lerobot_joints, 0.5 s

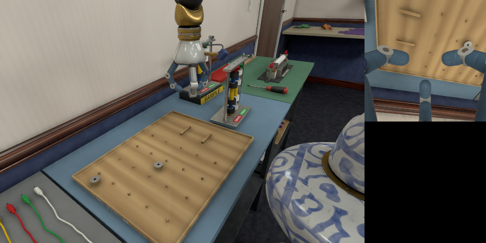R joints -9 21 -17 104 9 56 -84, 496 -29 973, -1 2 -100, 29 96 2, 48, tips 0 -32 134, 28 16 133, -28 16 133. Torso joints 515. Base. Camera 184 442 1220, 50 -69 -52, -82 -57 -4
{"j1.pos": -9.1, "j2.pos": 21.2, "j3.pos": -16.6, "j4.pos": 104.1, "j5.pos": 8.6, "j6.pos": 56.3, "j7.pos": -84.2, "grip.pos": 34, "thumb_x.pos": 0.0, "thumb_y.pos": -32.1, "thumb_z.pos": 133.6, "index_x.pos": 28.0, "index_y.pos": 16.3, "index_z.pos": 132.8, "middle_x.pos": -27.9, "middle_y.pos": 16.2, "middle_z.pos": 133.4, "t1.pos": 515.2, "forward.pos": 0.0, "left.pos": 0.0, "turn_left.pos": 0.0}

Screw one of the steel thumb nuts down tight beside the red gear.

{"j1.pos": -11.5, "j2.pos": 25.5, "j3.pos": -9.9, "j4.pos": 105.6, "j5.pos": 6.7, "j6.pos": 49.8, "j7.pos": -95.5, "grip.pos": 34, "thumb_x.pos": 0.0, "thumb_y.pos": -32.1, "thumb_z.pos": 133.6, "index_x.pos": 28.2, "index_y.pos": 16.3, "index_z.pos": 132.8, "middle_x.pos": -27.5, "middle_y.pos": 16.3, "middle_z.pos": 132.6, "t1.pos": 515.2, "forward.pos": -0.1, "left.pos": -0.1, "turn_left.pos": 0.0}
